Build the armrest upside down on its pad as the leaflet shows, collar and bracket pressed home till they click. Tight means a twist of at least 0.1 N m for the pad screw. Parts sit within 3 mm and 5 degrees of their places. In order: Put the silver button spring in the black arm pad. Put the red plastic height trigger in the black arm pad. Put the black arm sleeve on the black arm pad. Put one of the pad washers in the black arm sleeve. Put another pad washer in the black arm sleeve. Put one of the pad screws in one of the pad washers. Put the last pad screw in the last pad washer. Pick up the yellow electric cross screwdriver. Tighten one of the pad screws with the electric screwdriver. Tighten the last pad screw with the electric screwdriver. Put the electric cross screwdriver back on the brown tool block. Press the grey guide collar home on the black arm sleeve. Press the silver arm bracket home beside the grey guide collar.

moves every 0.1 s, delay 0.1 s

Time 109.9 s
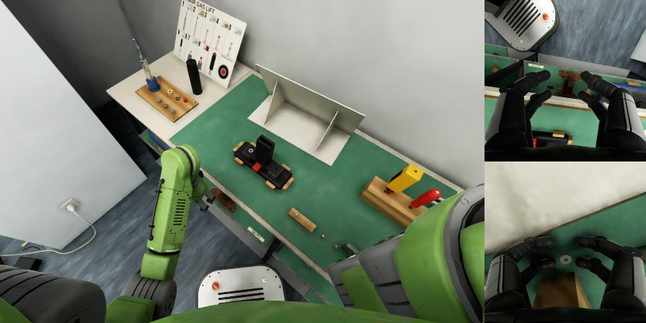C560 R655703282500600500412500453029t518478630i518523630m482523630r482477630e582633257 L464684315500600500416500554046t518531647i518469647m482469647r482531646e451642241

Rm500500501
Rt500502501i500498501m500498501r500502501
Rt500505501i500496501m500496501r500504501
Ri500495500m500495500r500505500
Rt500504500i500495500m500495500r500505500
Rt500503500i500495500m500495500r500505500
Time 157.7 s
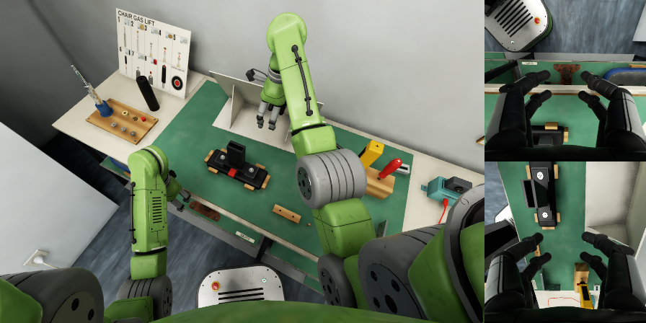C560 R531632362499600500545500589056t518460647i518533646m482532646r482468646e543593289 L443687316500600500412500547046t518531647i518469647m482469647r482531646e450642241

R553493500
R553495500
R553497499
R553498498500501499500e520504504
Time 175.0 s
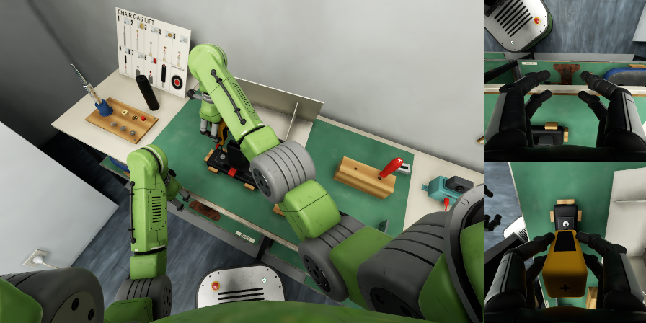C560 R482649360500600499546501589031t519477646i518524646m482526646r482475646e520597295 L443686316500600500412500547046t518531647i518469647m482469647r482531646e450642241

Ri502455474m502452471r502547471
Ri502455474m502452471r502547471
Ri502455474m502452471r502547471
Ri502456474m502452471r502547471
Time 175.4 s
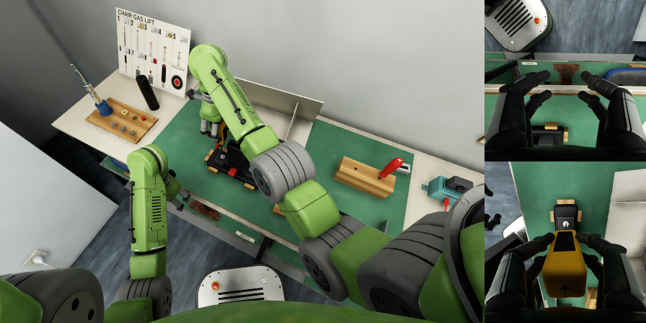C560 R482649361500600499545501589031t518477646i518524646m482526646r482475646e520597295 L443686316500600500412500547046t518531647i518469647m482469647r482531646e450642241

Ri502456475m502452471r502547471
Ri502456475m502452471r502547471
Ri502456475m502452471r502547471
Ri502456475m502452471r502547471
Ri502456475m502452471r502547471
Ri502456475m502452471r502547471
R501505498i502456475m502452471r502547471
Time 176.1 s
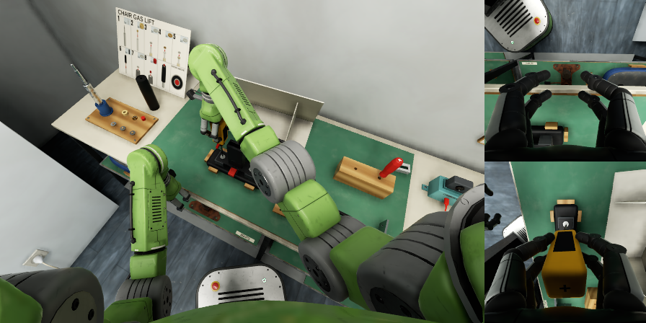C560 R482649361500600499545501589030t518477646i518524646m482526646r482475645e520597295 L443686316500600500412500547046t518531647i518469647m482469647r482531646e450642241

Ri502456475m502452471r502547471
Ri502456475m502452471r502547471
Ri502456475m502452471r502547471
R502505499i502456475m502452471r502547471
Ri502456475m502452471r502547471
Ri502456475m502452471r502547472
Ri502456475m502452471r502547472
Ri502456475m502452471r502547471
R502504498i502456475m502452471r502547471
R502501498i502456475m502452471r502547472
R502500498i502456475m502452471r502547471
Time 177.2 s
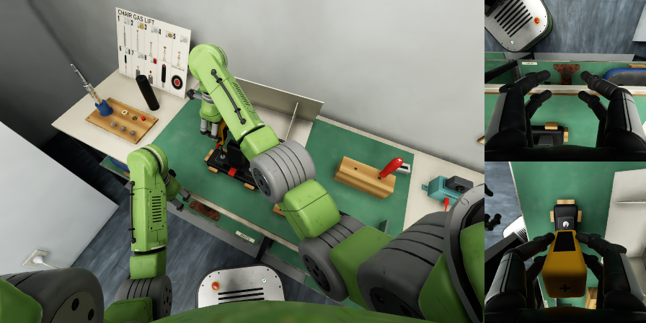C560 R483649360500600499545501589030t518477646i518524646m482526646r482475646e521597295 L443686316500600500412500547046t518531647i518469647m482469647r482531646e450642241

R501500498500499500500i502456475m502452471r502547471
R501500498500496500500i502456475m502452471r502547471
R501500498500494500500i502456475m502452471r502547472
R501500499500494500500i502455474m502452470r502547471
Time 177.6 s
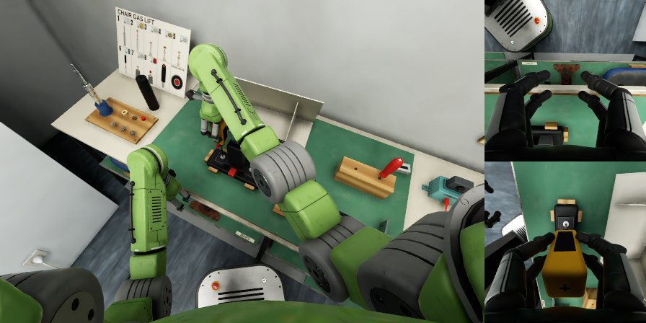C560 R483649360500600499541501591030t519477646i518524646m482526646r482475646e521597294 L443686315500600500412500547046t518531647i518469647m482469647r482531646e450642241

Ri502455474m502452470r502547471
Ri502455474m502452470r502547471
Ri502456475m502452471r502547472
Ri502456475m502452471r502547472
R501498499i502456475m502452471r502547472
R501496499i502456475m502452471r502547472
R501491499i502455475m502452471r502547472
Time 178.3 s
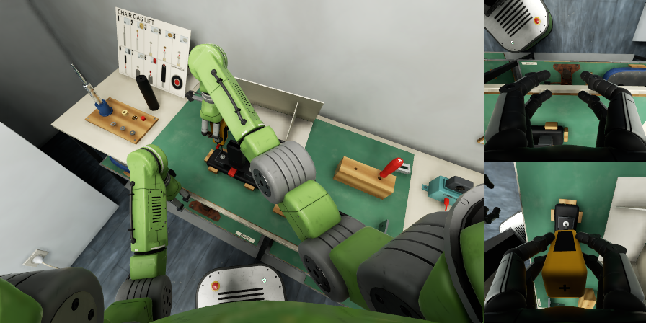C560 R483649360500600499537501593030t519477646i518524646m482526646r482475646e521597294 L443686315500600500412500547046t518531647i518469647m482469647r482531646e450642241

R501485499i502455474m502452470r502547471
R499478501500504500500i502456474m502452470r502547471
R496470506500510500500i502456475m502452471r502547472
R492464513500515500500i502456475m502452471r502547472e490473516
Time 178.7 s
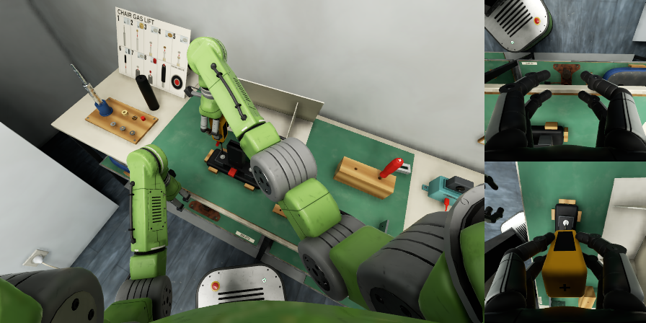C560 R482642361500600499541501591030t519477646i518524646m482526646r482475646e519591296 L443686315500600500412500547046t518531647i518469647m482469647r482531646e450642241

R488463519500518500500i502455475m502452471r502547472e487473522
R487467520501517500500i502455475m502452471r502547472e487474522
R490474516501514500500i502455474m502452470r502547471e489479517
R494482509501510500500i502455474m502452470r502547471e493488512 Le500499501
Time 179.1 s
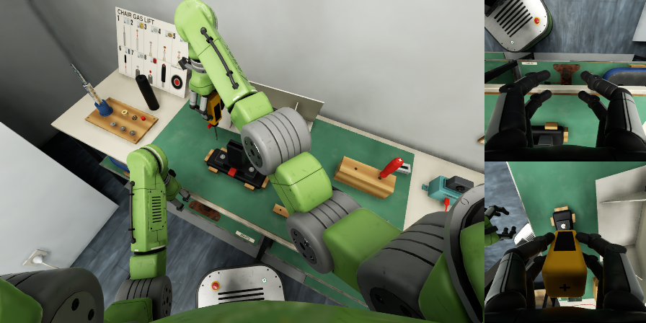C560 R477628369500600499563501578030t519477646i518524646m482526646r482475646e515580304 L443686315500600500412500547046t518531647i518469647m482469647r482531646e450642240

R498491503i502455475m502452471r502547472
Ri502455475m502452471r502547471
Ri502455475m502452471r502547471
Ri503455474m502452470r502547471
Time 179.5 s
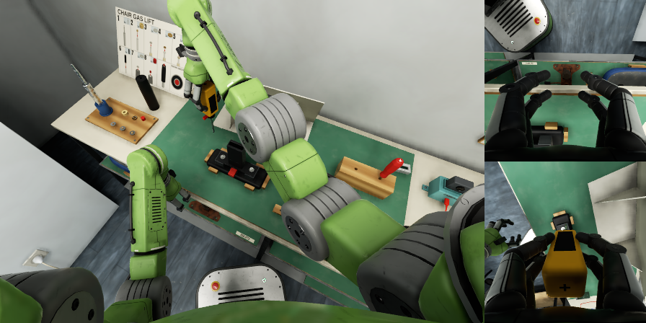C560 R476625371500600499567501574030t519477646i518524646m482526646r482475646e514579306 L443686315500600500412500547046t518531647i518469647m482469647r482531646e450641240

Ri503455475m502452471r502547472 B498498502
Ri503455475m502452471r502547472 B491491509
Ri503455475m502452471r502547471 B482480518
Ri503455474m502452470r502547471 B474470527
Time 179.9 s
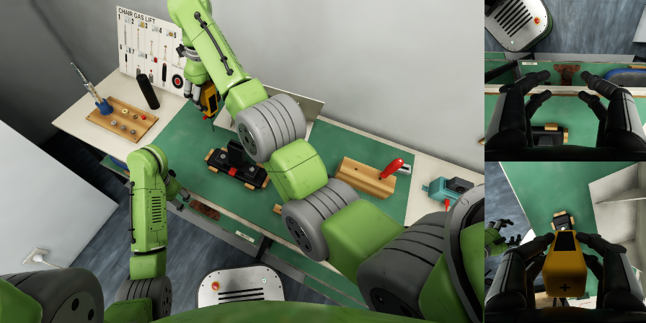C560 R476626370500600499567501574030t519477646i518524646m482526646r482475646e515579304 L444686315500600500412500547046t518531647i518469647m482469647r482531646e452641239

Ri503455474m502452470r502547471 B467462534
Rt499531486i503455475m502452471r502547471 B462458538
Ri503455475m502452471r502547471 B460455540
Ri503455475m502452471r502547471 B462456540
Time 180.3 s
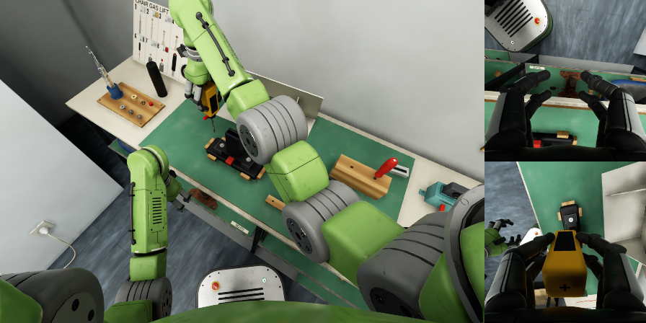C560 R477625370500600499567500574030t519477646i518524646m482526646r482475646e515579305 L444686315500600500412500547046t518531647i518469647m482469647r482531646e451641240

Ri503455475m502452471r502547471 B465459537
Ri503455475m502452471r502547471 B469465532
Ri503455475m503452471r503547471 B476473525
Ri503455475m503452471r503547471 B485483516
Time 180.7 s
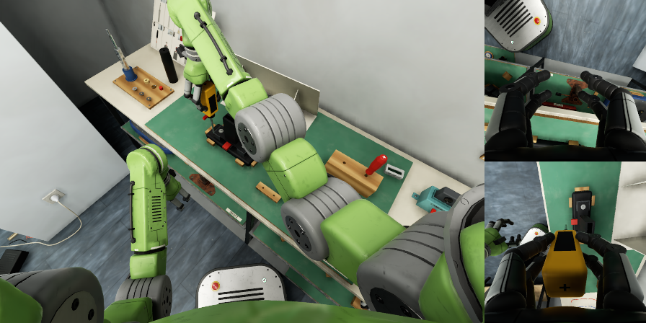C560 R475625372500600499567501574030t519477646i518524646m482526646r482475646e513579307 L442686316500600500412500547046t518531647i518469647m482469647r482531646e449642242

Ri503455475m503452471r503547471 B494493506
Ri503455475m503452471r503547471
Ri503455475m503452471r503547471
Ri503455475m503452471r503547471
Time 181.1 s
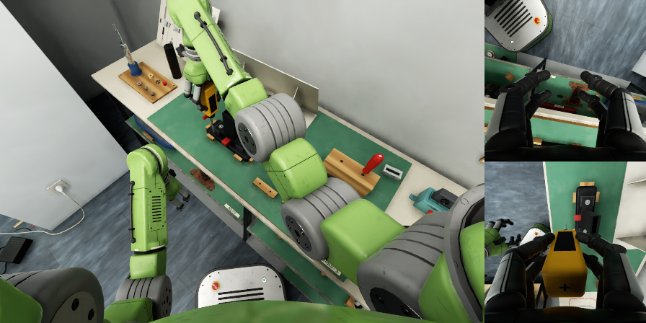C560 R475625371500600499567501574030t519477646i518524646m482526646r482475646e513579306 L443686316500600500412500547046t518531647i518469647m482469647r482531646e450641241

Ri503455475m503452471r503547471
Ri503455475m503452471r503547471
Ri503455475m503452471r503547471
Ri503455475m503452471r503547471
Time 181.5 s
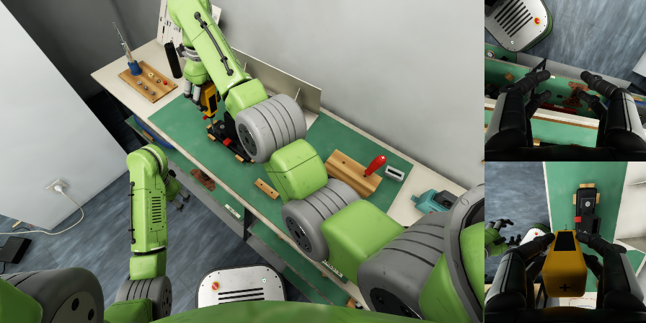C560 R476625371500600499567500574030t519477646i518524646m482526646r482475646e514579306 L443686315500600500412500547046t518531647i518469647m482469647r482531646e450641240

Ri503455475m503452471r503547471
Ri503455475m503452471r503547471
R502499498i503455475m503452471r503547471
R513504490i503455475m503452471r503547471
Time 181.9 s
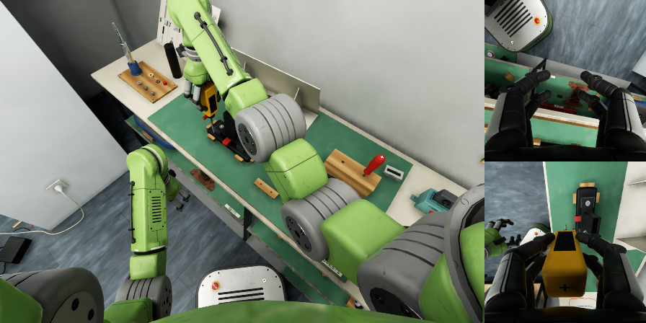C560 R476625371500600499567500574030t519477646i518524646m482526646r482475646e514579305 L443686315500600500412500547046t518531647i518469647m482469647r482531646e450641240

R526510483i503455475m503452471r503547471
R538517485i503455475m503452471r503547471
R544521494i503455475m503452471r503547471
R543524508i503455475m503452471r503547471
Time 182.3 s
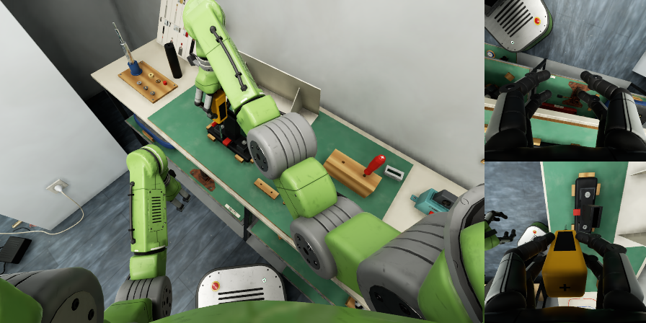C560 R488631366500600500567500574030t519477646i518524646m482526646r482475646e523589299 L443686315500600500412500547046t518531647i518469647m482469647r482531646e450641241

R538524520i503455475m503452471r503547471e516518512 Le500499502
R528519525i503455475m503452471r503547471
R518511523i503455475m503452471r503547471
R509503513i503455475m503452471r503547471
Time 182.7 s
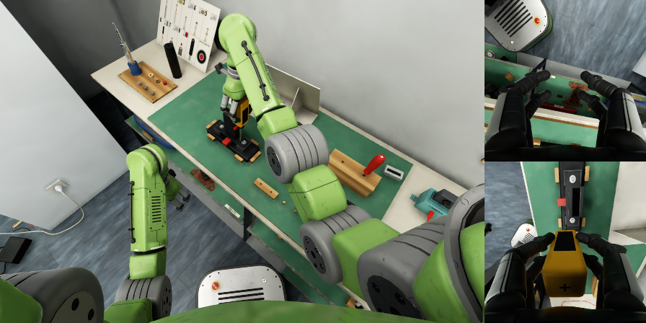C560 R501640373500600499567501574030t519477646i518524646m482526646r482475646e527593303 L443686315500600500412500547046t518531647i518469647m482469647r482531646e450641241

R503499502501499500500i503455475m503452471r503547471
Ri503455475m503452471r503547471
Ri503455475m503452471r503547471
Ri503455475m503452471r503547471
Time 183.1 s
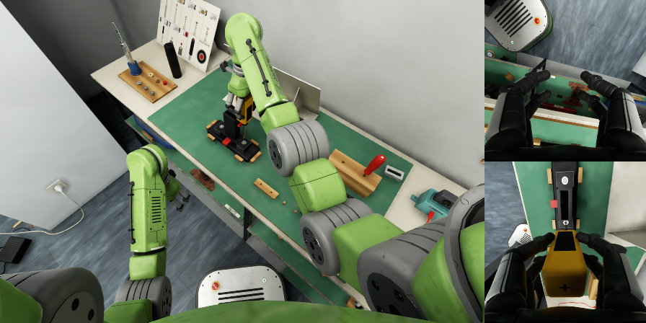C560 R503641377500600499567501574030t519477646i518524646m482526646r482475646e528593305 L443686315500600500412500547046t518531647i518469647m482469647r482531646e450641240

Ri503455475m503452471r503547471
Ri503455475m503452471r503547471
Ri503455475m503452471r503547471
Ri503455475m503452471r503547471
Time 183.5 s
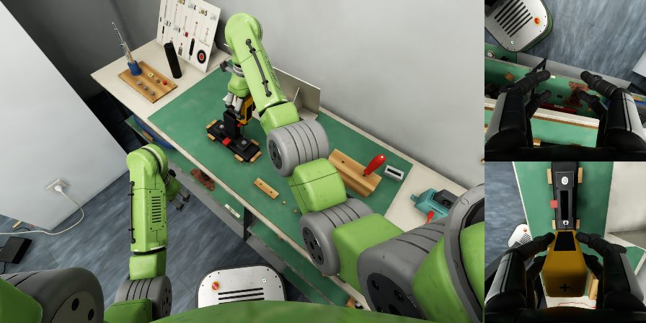C560 R503642377500600499567501574030t519477646i518524646m482526646r482475646e528593305 L443686315500600500412500547046t518531647i518469647m482469647r482531646e450641240

Ri503455475m503452471r503547471
Ri503455475m503452471r503547471
Ri503455475m503452471r503547471
R501503499i503455475m503452471r503547471
R502510498i503455475m503452471r503547471
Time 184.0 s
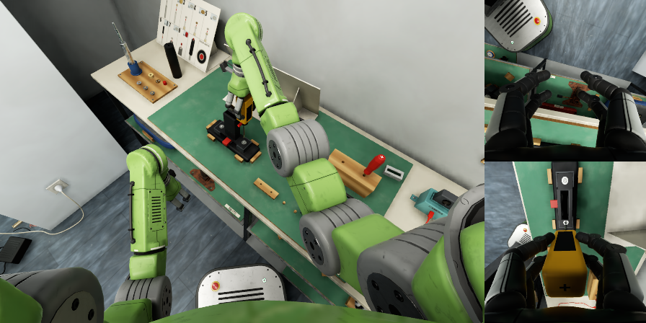C560 R503642377500600499567501574030t519477646i518524646m482526646r482475646e528594305 L443686315500600500412500547046t518531647i518469647m482469647r482531646e450641240

R502513497500500501500i503455475m503452471r503547471
R501509497i503455475m503452471r503547471
R501505498i503455475m503452471r503547471
R501505499i503455475m503452471r503547471
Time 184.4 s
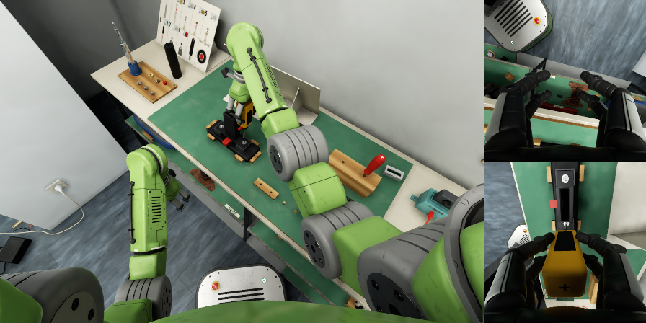C560 R504647376499600499567501574030t519477646i518524646m482526646r482475646e529597304 L443686315500600500412500547046t518531647i518469647m482469647r482531646e450641240

R500503499i503455475m503452471r503547471
R501503498i503455475m503452471r503547471
R501503498i503455475m503452471r503547471
Ri503455475m503452471r503547471
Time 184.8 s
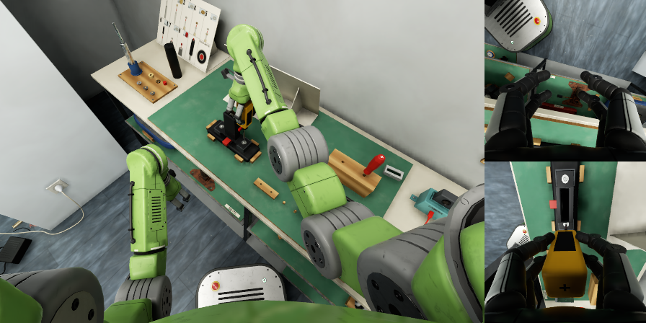C560 R504648377499600500567501575030t519477646i518524646m482526646r482475646e529597305 L443686316500600500412500547046t518531647i518469647m482469647r482531646e450641241

Ri503455475m503452471r503547471
Ri503455475m503452471r503547471
Ri503455475m503452471r503547471
Ri503455475m503452471r503547471
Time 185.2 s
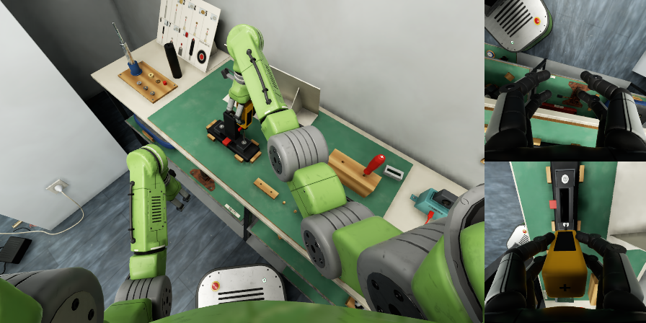C560 R503648377499600500567501575030t519477646i518524646m482526646r482475646e529597305 L443686316500600500412500547046t518531647i518469647m482469647r482531646e450641241

Ri503455475m503452471r503547471
Ri503455475m503452471r503547471
Ri503455475m503452471r503547471
R501503498i503455475m503452471r503547471
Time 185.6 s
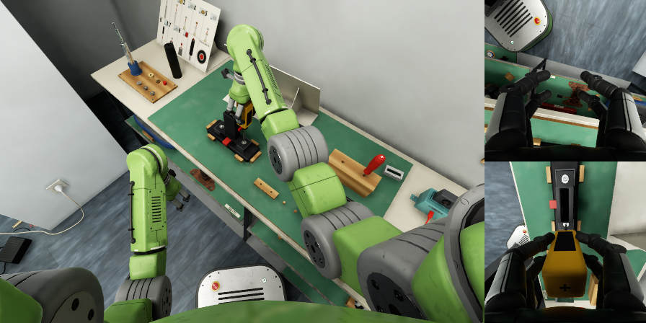C560 R503648377499600500567501575030t519477646i518524646m482526646r482475646e529597305 L443686316500600500412500547046t518531647i518469647m482469647r482531646e450641241

R501504498i503455475m503452471r503547471
R501506498i503455475m503452471r503547471
Ri503455475m503452471r503547471
Ri503455475m503452471r503547471
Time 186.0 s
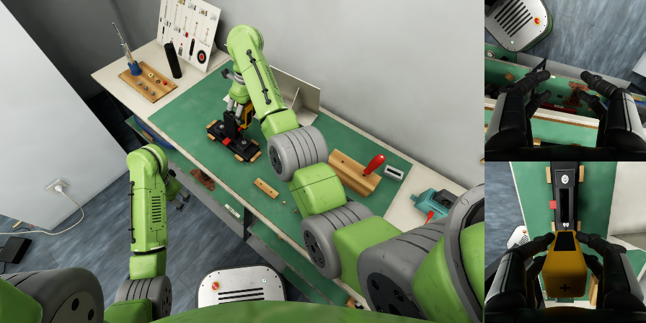C560 R503648377499600500567501574030t519477646i518524646m482526646r482475645e529597305 L443686316500600500412500547046t518531647i518469647m482469647r482531646e450641241

Ri503455475m503452471r503547471
Ri503455475m503452471r503547471
Ri503455475m503452471r503547471
Ri503455475m503452471r503547471
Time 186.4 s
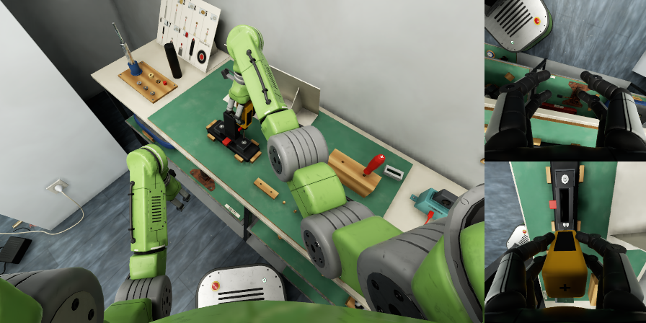C560 R503648377499600500567501575030t519477646i518524646m482526646r482475645e529597305 L443686316500600500412500547046t518531647i518469647m482469647r482531646e450641241

Ri503455475m503452471r503547471
R501506498i503455475m503452471r503547471
Ri503455475m503452471r503547471
Ri503455475m503452471r503547471
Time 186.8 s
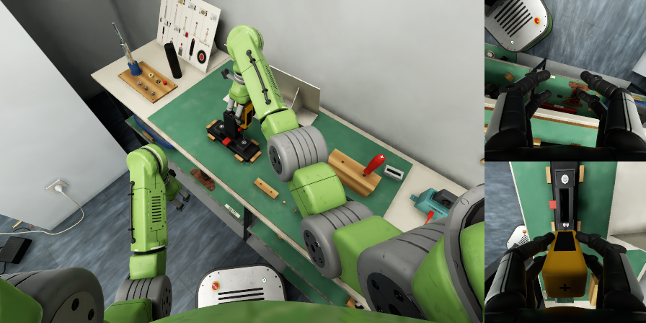C560 R503648377499600500567501574030t519477646i518524646m482526646r482475645e529597305 L443686316500600500412500547046t518531647i518469647m482469647r482531646e450641241

Ri503455475m503452471r503547471
Ri503456475m503452471r503547471
Ri503456475m503452471r503547471
Ri503455475m503452471r503547471
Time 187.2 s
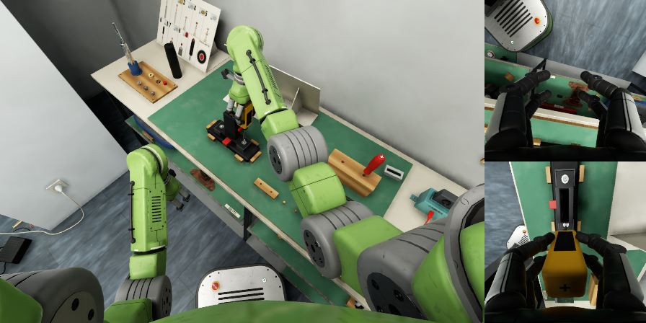C560 R503648377499600500567501574030t519477646i518524646m482526646r482475645e529597305 L443686316500600500412500547046t518531647i518469647m482469647r482531646e450641241

Ri503455475m503452471r503547471
Ri503455475m503452471r503547471
Ri503455475m503452471r503547471
Ri503455475m503452471r503547471
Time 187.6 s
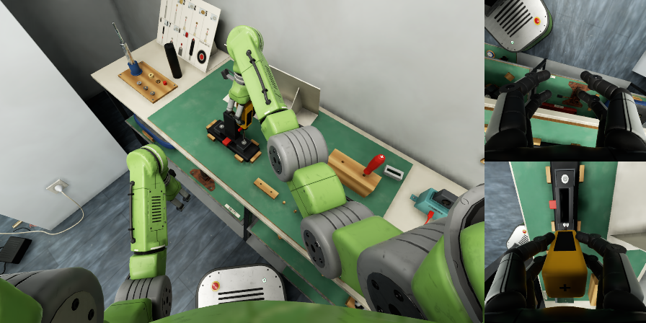C560 R503648377499600500567501574030t519477646i518524646m482526646r482475645e529598305 L443686316500600500412500547046t518531647i518469647m482469647r482531646e450641241

Ri503455475m503452471r503547471
Ri503456475m503452471r503547471
Ri503455475m503452471r503547471
Ri503455475m503452471r503547471
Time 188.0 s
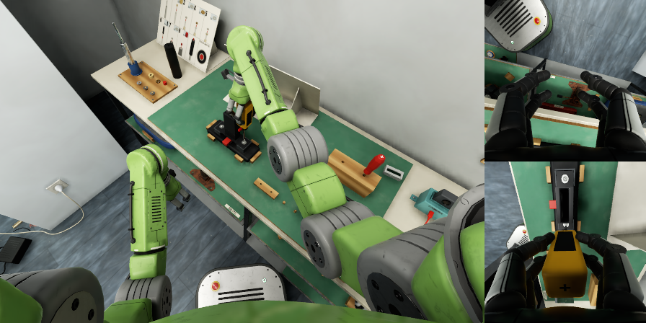C560 R503648377499600500567501574030t519477646i518524646m482526646r482475645e529598305 L443686316500600500412500547046t518531647i518469647m482469647r482531646e450641241

Ri503455475m503452471r503547471
Ri503455475m503452471r503547471
Ri503455475m503452471r503547471
Ri503455475m503452471r503547471
